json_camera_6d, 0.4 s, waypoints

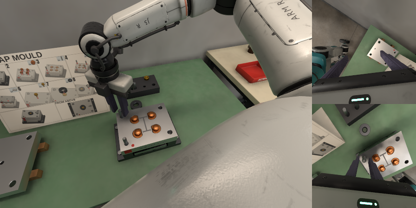R -133 24 497, 0 63 78, 92 31 -24, 36. L -442 174 187, 0 63 77, -83 -44 36, 128. Base. Head -34 50. Camera 526, 0 -64 -77
{"right": {"position": [-0.133, 0.024, 0.497], "rotation": [0.392, -0.715, 0.579, 0.920, 0.307, -0.243], "gripper": 0.036}, "left": {"position": [-0.442, 0.174, 0.187], "rotation": [-0.565, 0.637, -0.524, -0.825, -0.438, 0.357], "gripper": 0.128}, "base": [0.000, 0.000, 0.000], "head": [-0.598, 0.881]}

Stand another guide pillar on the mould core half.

{"right": {"position": [-0.128, -0.028, 0.506], "rotation": [0.533, -0.654, 0.537, 0.846, 0.415, -0.334], "gripper": 0.036}, "left": {"position": [-0.442, 0.174, 0.187], "rotation": [-0.565, 0.637, -0.524, -0.825, -0.438, 0.357], "gripper": 0.128}, "base": [0.000, 0.000, 0.000], "head": [-0.596, 0.880]}
